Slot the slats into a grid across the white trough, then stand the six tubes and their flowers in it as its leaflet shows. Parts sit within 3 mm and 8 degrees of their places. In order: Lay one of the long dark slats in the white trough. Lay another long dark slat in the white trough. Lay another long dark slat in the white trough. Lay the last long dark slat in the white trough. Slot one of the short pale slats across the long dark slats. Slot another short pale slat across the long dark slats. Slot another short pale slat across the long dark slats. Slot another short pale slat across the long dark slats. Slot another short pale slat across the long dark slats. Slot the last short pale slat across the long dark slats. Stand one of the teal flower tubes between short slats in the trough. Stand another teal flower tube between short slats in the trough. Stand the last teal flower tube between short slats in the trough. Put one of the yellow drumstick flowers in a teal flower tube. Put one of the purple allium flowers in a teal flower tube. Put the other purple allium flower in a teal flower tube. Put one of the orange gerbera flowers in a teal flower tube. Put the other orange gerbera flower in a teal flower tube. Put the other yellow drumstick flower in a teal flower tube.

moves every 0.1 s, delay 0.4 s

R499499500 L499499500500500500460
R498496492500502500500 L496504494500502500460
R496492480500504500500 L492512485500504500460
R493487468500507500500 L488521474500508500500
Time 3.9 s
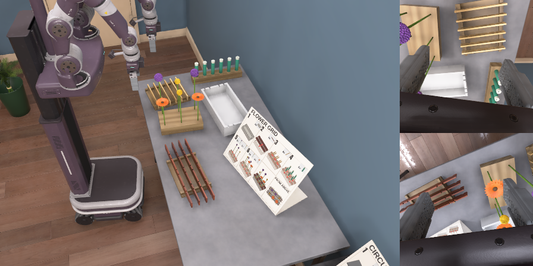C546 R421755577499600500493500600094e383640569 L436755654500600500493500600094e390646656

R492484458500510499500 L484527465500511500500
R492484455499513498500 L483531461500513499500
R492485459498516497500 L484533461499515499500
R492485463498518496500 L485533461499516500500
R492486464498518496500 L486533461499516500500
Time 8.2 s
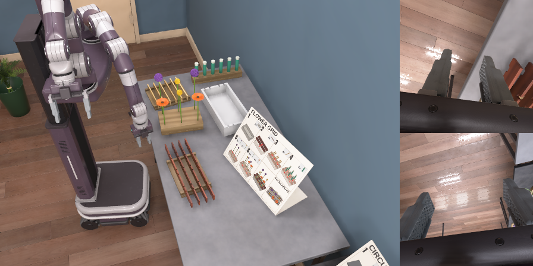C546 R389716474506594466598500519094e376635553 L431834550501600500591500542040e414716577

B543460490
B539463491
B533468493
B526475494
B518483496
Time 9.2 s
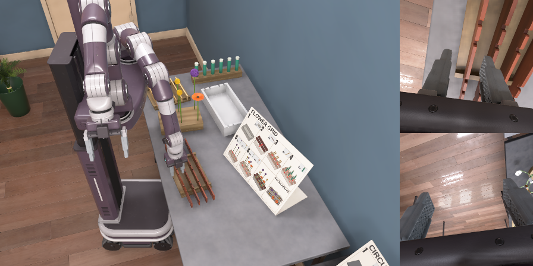C546 R423716435504594466599500513094e411635519 L469834509500600500593500536040e450716540

hold
hold
hold
hold
hold
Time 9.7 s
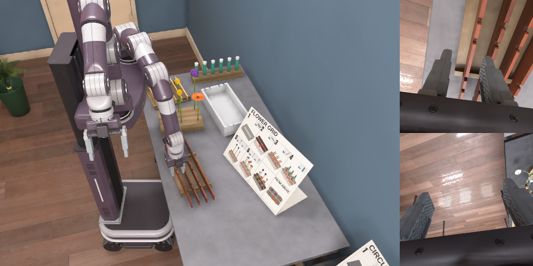C546 R422716435504594466599500513094e412635518 L469833509500600500593500536040e451716539

hold
hold
hold
hold
hold
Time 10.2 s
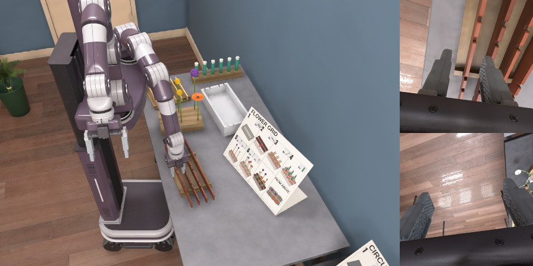C546 R422716435504594466599500512094e412635518 L469833509500600500593500536040e451716539

hold
L501507505500500500482
L503515509
L503519510
L503519508
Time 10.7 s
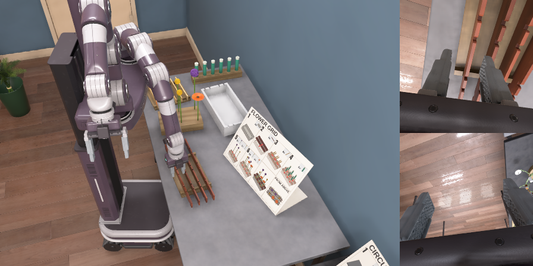C546 R422716435504594466599500512094e412635518 L469834509500600500593500536040e451716539

L501518505
L500516502
L500510501
L500504501
hold
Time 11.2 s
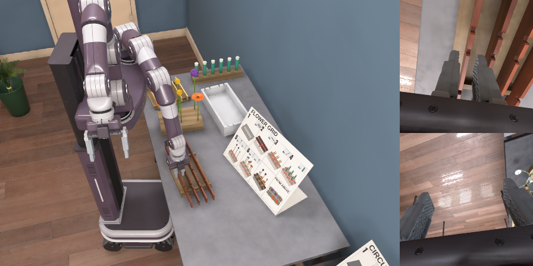C546 R422716435504594466599500513094e412635518 L470843513500600500593500536022e453725541

L499500501
L499500501499500500478
hold
L500499500500500500500
hold
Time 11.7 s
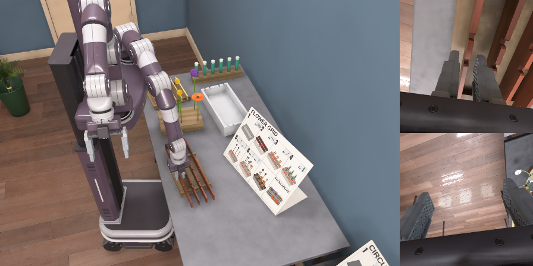C546 R422716435504594466599500512094e412635518 L470847513500600500593500536022e452729541

hold
hold
L500487501
L501473502
L508462505
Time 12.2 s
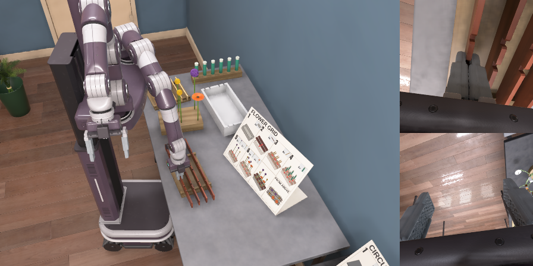C546 R422716435504594466599500512094e412635518 L470847512500600500593500536006e452729541

L516455509
L523453513
L527455516
L530458517
L531459519
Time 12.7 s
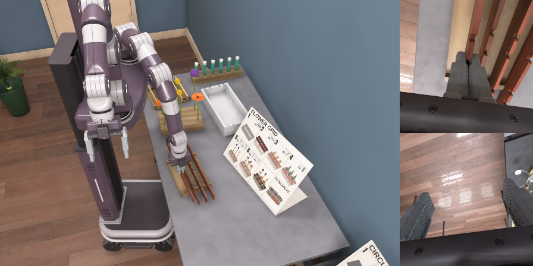C546 R422716435504594466599500512094e412635518 L474832514501600499593500536006e455713542

L532460522
L532462524
L533464526
L533466528
L533469531
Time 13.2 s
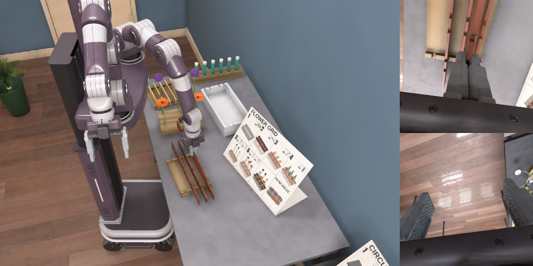C546 R423716435504594466599500513094e412635518 L490809524500600499593500536006e464693552

L532472535
L531476539
L529481543
L524489547
L519497550
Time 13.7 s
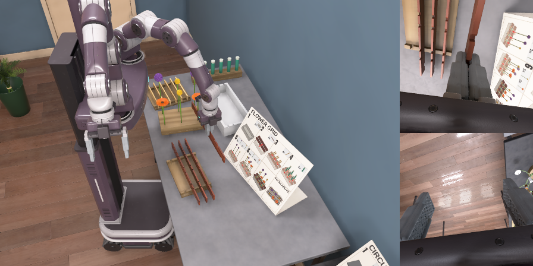C546 R423716435504594466599500513094e412635518 L507793537500600499593500536006e470683563

L513506552
L507513553500501500500
L502519552
L499522551501500499500
L497523550
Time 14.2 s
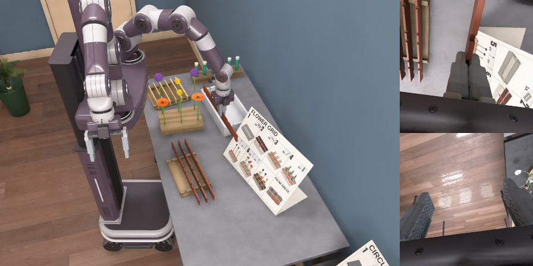C546 R423716435504594466599500513094e412635518 L521787562500600499593500536006e476678578

L495524549
L495525549
L496525549
L496524549
L496523546
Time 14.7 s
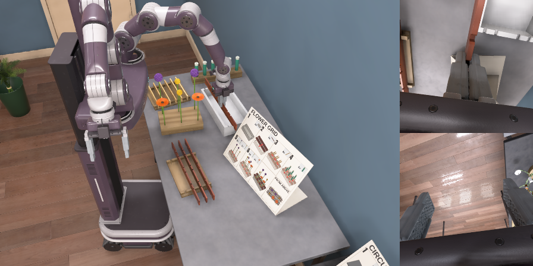C546 R423716435504594466599500513094e412635518 L522799589500600499594500535006e483683594

L496519538
L497513528
L498506515
hold
hold
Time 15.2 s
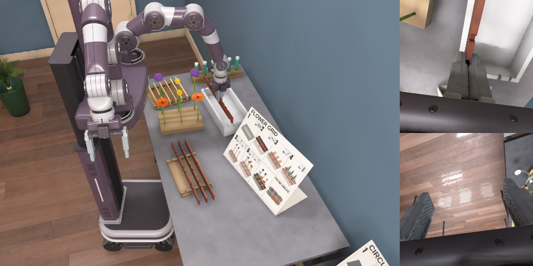C546 R423716435504594466599500513094e412635518 L520813616500600499594500535006e487695613

hold
hold
hold
L499509504
L499520508
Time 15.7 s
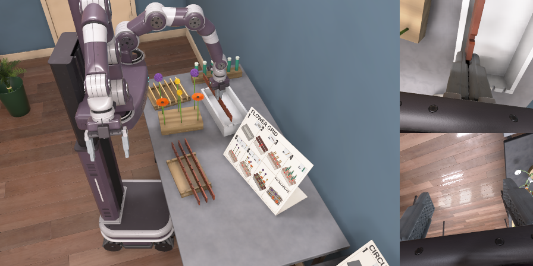C546 R423716435504594466599500512094e412635518 L520815620500600500594500535006e487696616

L499528510
L500530511
L499526508
L498520504
L498514501
L499511500
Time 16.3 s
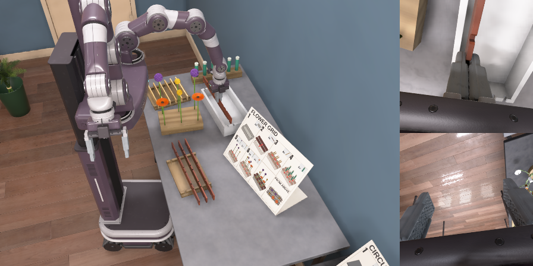C546 R423716435504594466599500513094e412635518 L520825623500600500594500535006e489707619

L500510500
L499509500
L499505501
L500501500
hold
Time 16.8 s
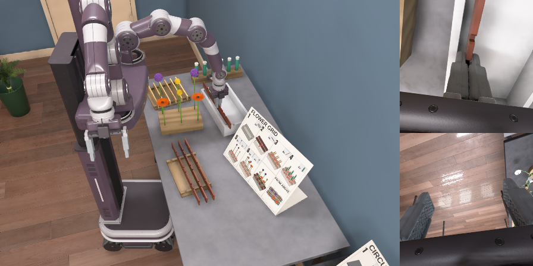C546 R423716435504594466599500512094e412635518 L520834625500600500594500535006e489715619

hold
L499500500500500500514
hold
hold
hold
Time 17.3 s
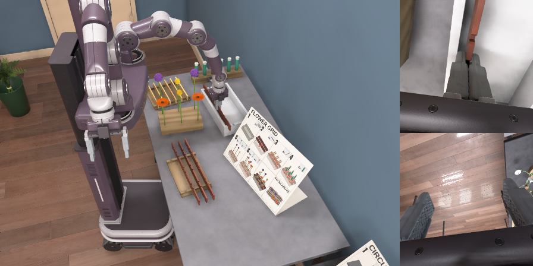C546 R423716435504594466599500512094e412635518 L520837625500600500594500535006e489718619

L499497500
L499487498
L499478493
L498475478
L496477461499500500520
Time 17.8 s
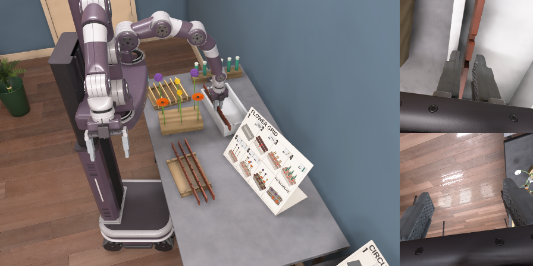C546 R423716435504594466599500512094e412635518 L520837625500600500594500535020e489718619

L495480452
L494483450
L493485450
L491488449
L489491449
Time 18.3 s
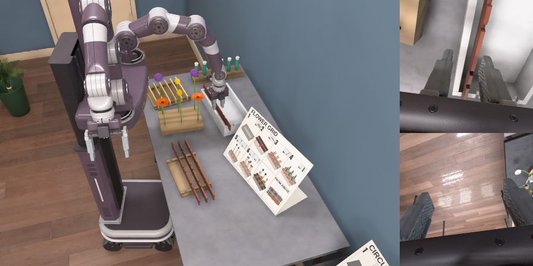C546 R423716435504594466599500512094e412635518 L519825610501600500594499535040e489705608

L487494449
L484497450
L482500450
L479504451
L477507453
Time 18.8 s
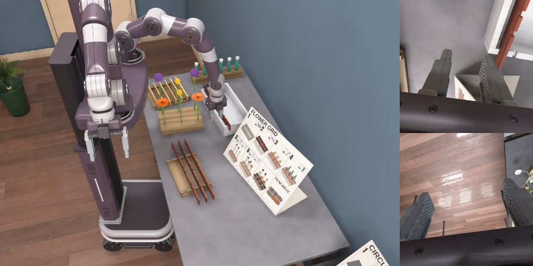C546 R423716435504594466599500512094e412635518 L515820584501600500594499535040e486699592

L476510454
L474511455
L474511455
L474511455499499500500
L474511455
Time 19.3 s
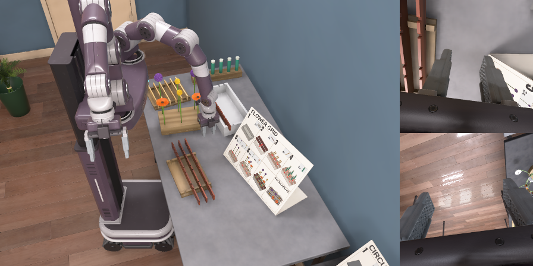C546 R423716435504594466599500512094e412635518 L504822557501600500594499535040e479700572

L475510455
L476509455
L478508456
L482506464
L487504474
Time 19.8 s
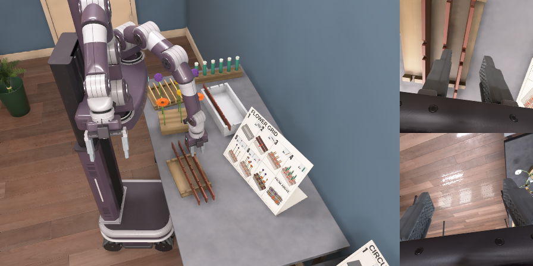C546 R423716435504594466599500512094e412635518 L488828529501600500593499536040e466709552

L493502487
hold
L500500500
hold
L500501501500500500482
